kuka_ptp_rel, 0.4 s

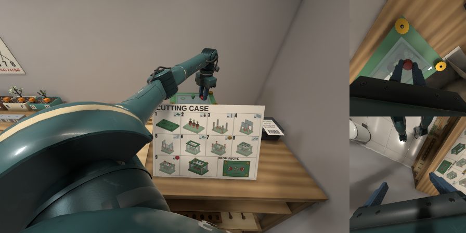R joints 131 39 -94 113 -52 98 -104, 329 -125 383, 0 0 -100, 0 100 0, 110. L joints 82 40 -61 34 -113 98 -18, 589 480 174, 0 -1 -100, -15 -99 1, 24. Torso joints 480. Base. Head 53 38. Camera 81 69 540, 47 62 -62, 80 -61 0

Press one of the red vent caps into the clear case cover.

R: PTP_REL {A1 -0.02, A2 -0.11, A3 -0.01, A4 -0.09, A5 -0.01, A6 0.00, A7 0.01}
L: PTP_REL {A1 -0.15, A2 -0.44, A3 -0.11, A4 -1.17, A5 -0.06, A6 -0.65, A7 -0.63}
L: GRIP(1.7)
